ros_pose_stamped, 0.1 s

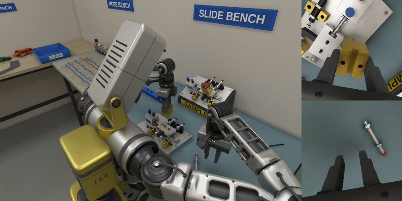R 300 -220 86, -1 0 -100, -30 96 0, 26. L 352 79 134, 1 0 -100, 90 45 1, 40. Base. Camera -136 -461 659, 49 67 -55, 78 -62 -6
right_pose: {position: {x: 0.3004, y: -0.2203, z: 0.0862}, orientation: {x: 0.149, y: -0.989, z: -0.001, w: 0.003}}
right_gripper: {position: 0.0257}
left_pose: {position: {x: 0.3518, y: 0.0789, z: 0.1339}, orientation: {x: 0.526, y: 0.850, z: 0.003, w: 0.002}}
left_gripper: {position: 0.0399}
base: {forward: 0.0000, left: 0.0000, turn_left: 0.000}

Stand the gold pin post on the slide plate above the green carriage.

right_pose: {position: {x: 0.3002, y: -0.2202, z: 0.0864}, orientation: {x: 0.149, y: -0.989, z: -0.001, w: 0.003}}
left_pose: {position: {x: 0.3184, y: 0.0429, z: 0.1292}, orientation: {x: 0.662, y: 0.749, z: 0.000, w: 0.004}}
left_gripper: {position: 0.0296}
